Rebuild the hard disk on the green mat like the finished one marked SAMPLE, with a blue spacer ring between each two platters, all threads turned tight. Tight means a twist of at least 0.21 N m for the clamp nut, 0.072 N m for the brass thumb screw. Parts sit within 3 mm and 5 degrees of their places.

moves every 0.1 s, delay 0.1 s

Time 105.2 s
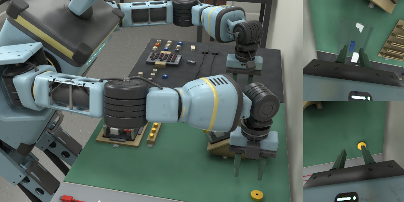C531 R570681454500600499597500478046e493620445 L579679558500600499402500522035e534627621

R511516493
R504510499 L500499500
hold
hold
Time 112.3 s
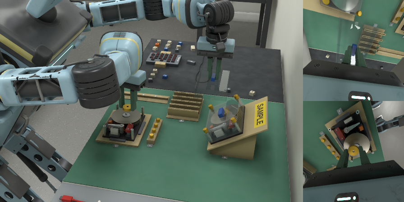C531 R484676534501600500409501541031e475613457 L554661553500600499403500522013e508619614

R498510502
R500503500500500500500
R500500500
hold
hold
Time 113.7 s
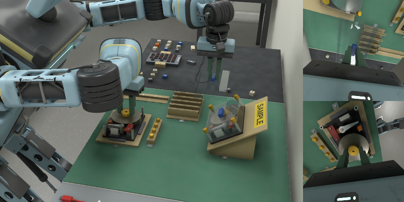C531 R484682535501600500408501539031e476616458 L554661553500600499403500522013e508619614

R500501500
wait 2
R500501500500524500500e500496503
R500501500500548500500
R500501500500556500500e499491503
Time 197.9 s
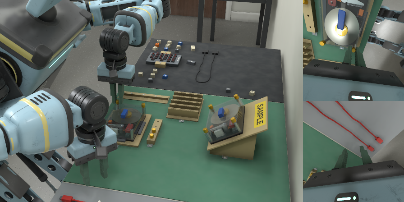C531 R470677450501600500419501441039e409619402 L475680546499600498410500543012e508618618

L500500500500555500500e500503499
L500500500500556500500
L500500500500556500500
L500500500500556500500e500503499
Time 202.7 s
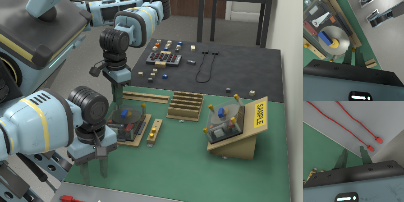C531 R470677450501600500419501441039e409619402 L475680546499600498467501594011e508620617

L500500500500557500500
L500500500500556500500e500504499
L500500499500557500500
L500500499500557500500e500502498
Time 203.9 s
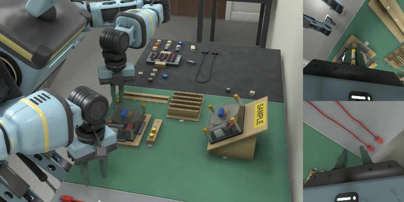C531 R470677450501600500419501441039e409619402 L475680546499600498599501517012e508623617

L500500500501533500500
hold
L500500500500502500500
hold
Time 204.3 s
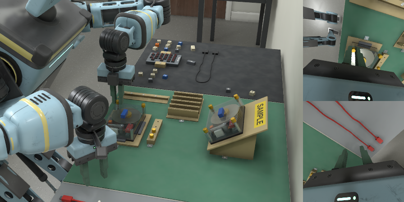C531 R470677450501600500419501441039e409619402 L475680546499600499598501478012e508624617

hold
L500500500500500500510
L500500500500500500508
hold
hold
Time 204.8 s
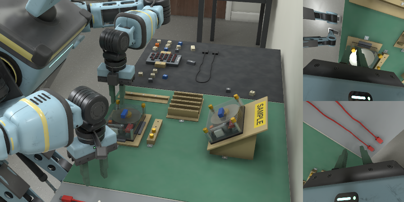C531 R470677450501600500419501441039e409619402 L475680546499600499598501478022e508624617

hold
hold
hold
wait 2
L500490499500497500500
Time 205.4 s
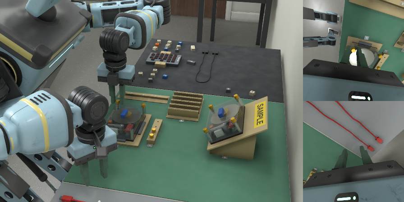C531 R470677450501600500419501441039e409619402 L475680546499600499598501478020e508624617

L501481498500491500500
L508478492500477500503e499484497
L514481486500462500500e499482493
L518487483500453500500e499487492
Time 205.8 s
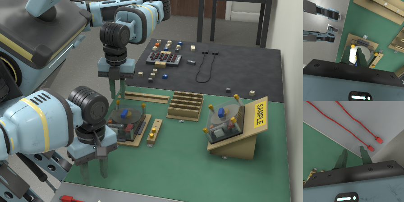C531 R470677450501600500419501441039e409619402 L478672544499600499600501504023e508617615

L519493482500450500500e499490489
L518496482500450500500e499491488
L517498483500450499500
L516501484500449499500
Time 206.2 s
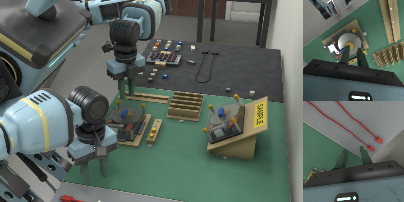C531 R470677450501600500419501441039e409619402 L486669536498600499570502571023e508614610

L516502485499449500500
L516503485499450500500e499495491
L516504485500450500500e499495489
L515504484500449499500e499496488
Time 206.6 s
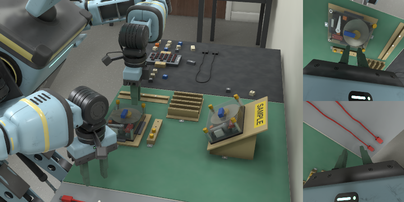C531 R470677450501600500419501441039e409619402 L493671529498600499500501600023e508612605

L516506484500450499500e499498487
L517509484500450500500e499500486
L517511483499450500500e499501486
L515515484499453499500
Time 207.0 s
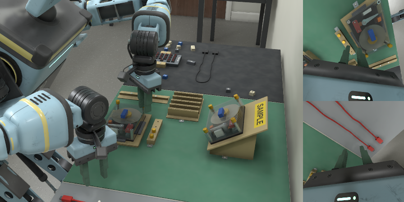C531 R470677450501600500419501441039e409619402 L500674522498600499431500572023e507612599

L514518486500458499500
L509519492500471500500
L504517496499483500500
L501510499
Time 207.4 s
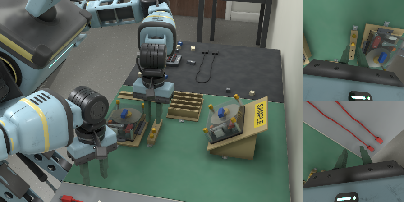C531 R470677450501600500419501441039e409619402 L505682517498600498403499526023e507616595

L500503500500498499500
hold
hold
L500506500
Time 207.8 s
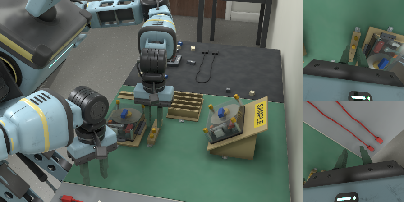C531 R470677450501600500419501441039e409619402 L505683517499600498402500522023e507616595

L500512500
L499513500
L500511500
hold
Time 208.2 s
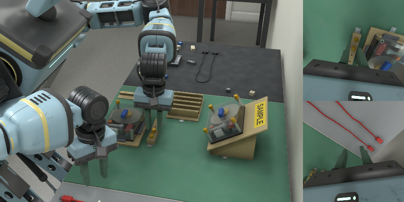C531 R470677450501600500419501441039e409619402 L505688517499600498402500522023e508619594

L500502500
hold
L500500500500501500477
hold
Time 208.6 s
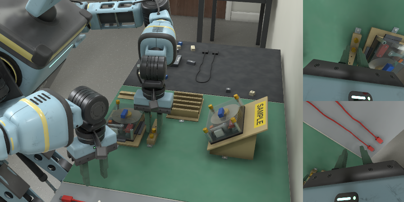C531 R470677450501600500419501441039e409619402 L505689517499600498403500523021e508619594

hold
hold
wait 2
L500491500
L499482500500497500500
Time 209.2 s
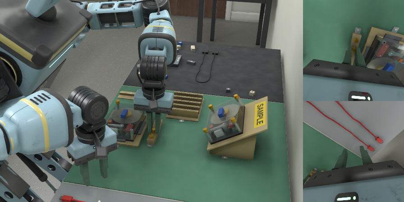C531 R470677450501600500419501441039e409619402 L505689517499600498403500523012e508618594

L498481499500485500500
L496484498500472501500e497485499
L493486497500462501500
L492488496500456500500
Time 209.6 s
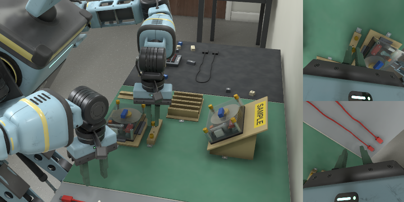C531 R470677450501600500419501441039e409619402 L504681517499600498400498493012e507612594

L491490495500454500500
L491492496500453500500
L491493496500453500500
L491493496500452500500
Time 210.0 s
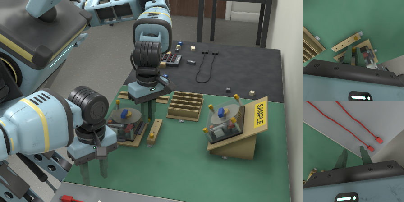C531 R470677450501600500419501441039e409619402 L500676515499600498429498430012e505607592

L491494496500453500500e494485493
L491495495500453500500
L491495495500452500500
L490495495500453501500
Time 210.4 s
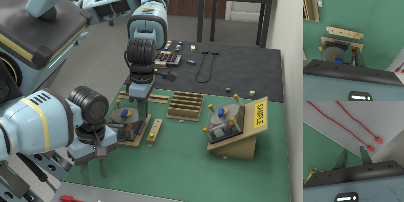C531 R470677450501600500419501441039e409619402 L496674512499600498493498400012e502601589

L489495495500453500500
L488497495500453500500
L488500494500457500500
L489504495500463500500e492489490
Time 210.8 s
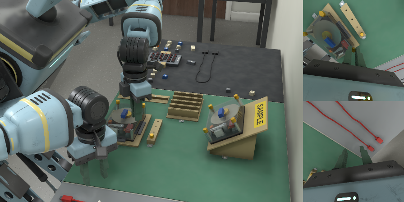C531 R470677450501600500419501441039e409619402 L490672510499600498559499420012e499596585

L493508497500475500500e495494492
L498510499500487500500e499500497
L500508500500495501500e500502498
Le500501499
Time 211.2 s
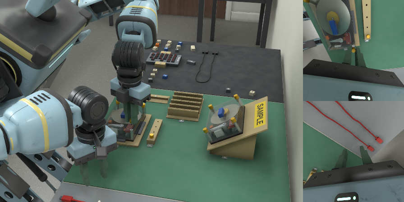C531 R470677450501600500419501441039e409619402 L488676509499600499582500443012e498595582

hold
hold
L500500500
L499501500
L499502499500500499500
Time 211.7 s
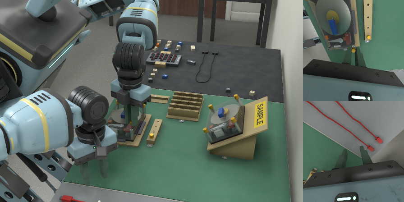C531 R470677450501600500419501441039e409619402 L488676509498600499582501443012e498595582

L500504499
L500505500
L500505500
L500505500
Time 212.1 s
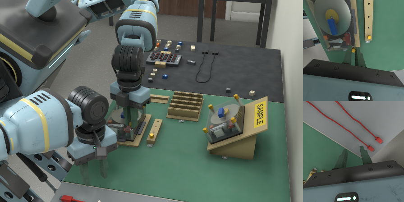C531 R470677450501600500419501441039e409619402 L488678509499600499582500443012e498596582

L500505500
L500505500
L500504500
hold
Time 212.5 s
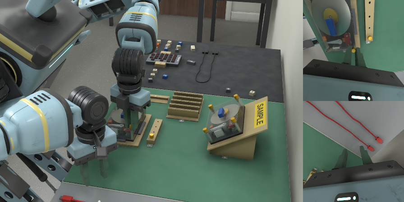C531 R470677450501600500419501441039e409619402 L488680509499600499582500443012e498596581

hold
L500502500500524500500
L500502500500548500500
L500502500500557500500
L500502500500558500500
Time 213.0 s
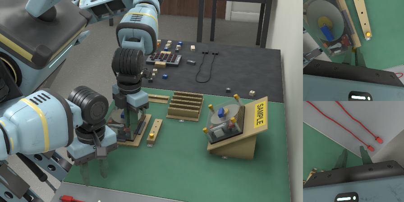C531 R470677450501600500419501441039e409619402 L488680509499600498549499413012e500601583

L499502500500558500500
L499502500500559501500e504510502
L499502500501558501500
L499502499500558500500
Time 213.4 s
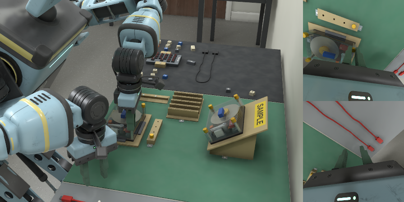C531 R470677450501600500419501441039e409619402 L488680509499600498463498407012e502605584

L499502499500558500500
L499502499500558500500
L499502499500559501500
L499502499500559501500e502508500
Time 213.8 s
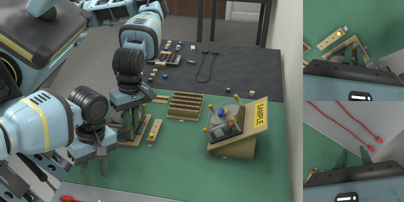C531 R470677450501600500419501441039e409619402 L488680509499600498405498468012e504611584

L499502499500558500500
L499502499500558500500
L499502499500558501500
L499502499500558501500
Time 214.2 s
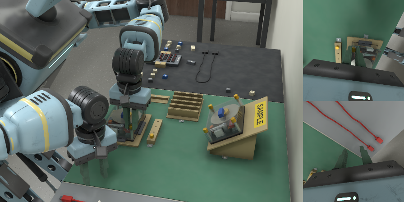C531 R470677450501600500419501441039e409619402 L488680509499600498415500553012e505614585

L498502499500558500500e501507499
L498502499500558500500
L498502499500558501500
L498502499501559501500e501507500
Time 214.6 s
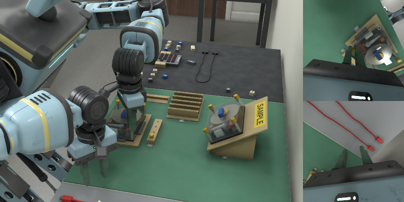C531 R470677450501600500419501441039e409619402 L488680509499600498485501599012e505617585

L498502499501558501500
L498502499500558501500
L498502499500559501500e501505501
L498502499500559501500
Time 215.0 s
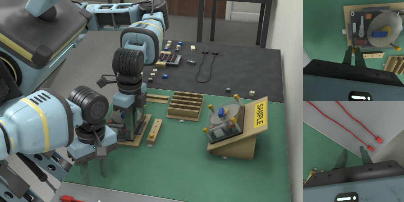C531 R470677450501600500419501441039e409619402 L488680509499600499567502575012e506619585

L498502499500558500500
L498502499500554500500
L498502499500534501500
L498502499500513501500
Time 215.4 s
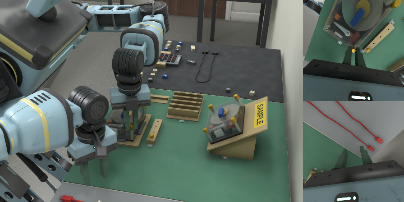C531 R470677450501600500419501441039e409619402 L488680509499600498600501504012e506621585

hold
hold
L500500500500500500500
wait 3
L499501500500476500510
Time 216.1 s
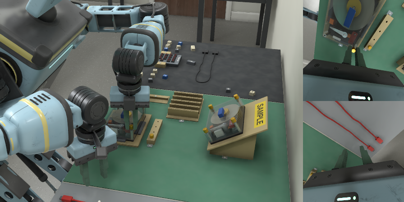C531 R470677450501600500419501441039e409619402 L488680509499600498600501499012e506621585

L498502499500451500507
L499502499500443500500
L500500500500442500500
L500499501500442500500e499492500
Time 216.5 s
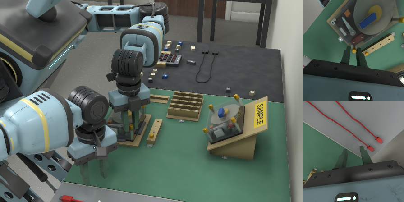C531 R470677450501600500419501441039e409619402 L488680509499600499578502563019e506621584

L500500500500442500500
L500500500500442500500
L500500500499442500500
L501500500499442500500
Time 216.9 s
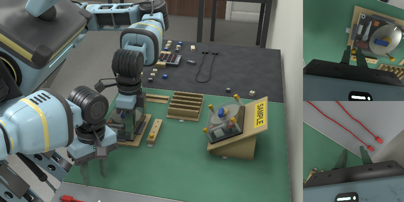C531 R470677450501600500419501441039e409619402 L487680509498600499500501600019e506618585

L500500500500443500500e499493500
L500500500500442500500
L500500500500442500500
L500500501500442500500
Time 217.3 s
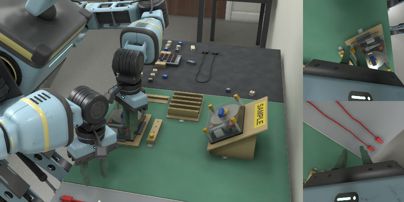C531 R470677450501600500419501441039e409618402 L487680509498600498423500564019e505616585

L501500500500442500500e498490500
L500500500500442500500
L500499500500442499500
L500499500500442500500
